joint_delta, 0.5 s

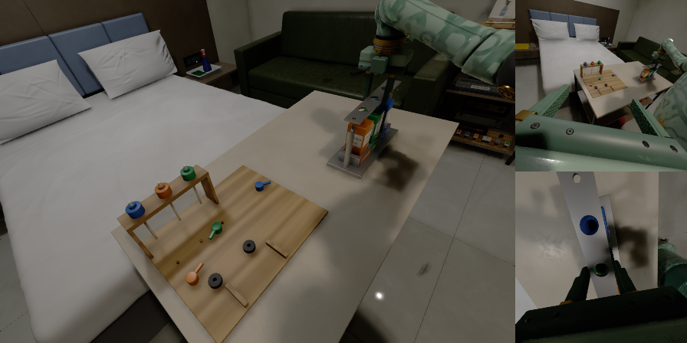R joints -37 34 84 85 98 -136 -56, -21 -707 186, 0 0 -100, -65 76 0, 42. L joints 38 51 -25 125 -93 69 -54, 395 107 425, 14 -93 -35, -99 -13 -6, 110. Torso joints 433. Base. Camera 350 -117 509, -1 -74 -67, -99 12 -12

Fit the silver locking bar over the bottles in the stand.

R501496497504497503504460 L499500501500501500499500 B500500500
